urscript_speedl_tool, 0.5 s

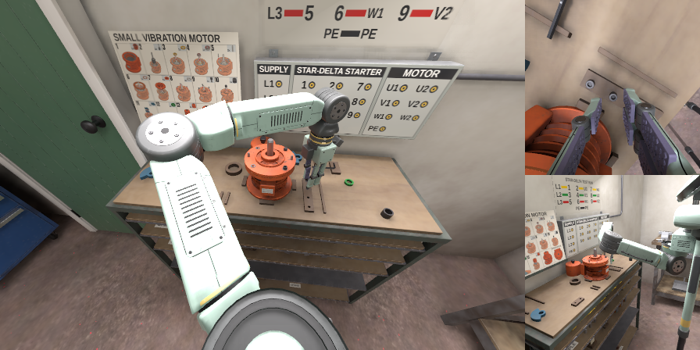R 162 414 427, -1 100 0, 40 1 -91, 28. Base. Head 9 43. Camera 495, 0 68 73, 100 0 0

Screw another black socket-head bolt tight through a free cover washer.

speedl(in_tool([-0.002, -0.001, 0.041, 0.00, 0.00, 0.01]), a=5)
rq_move(212)
set_base([0.000, 0.000, 0.000])
set_head([0.00, 0.00])
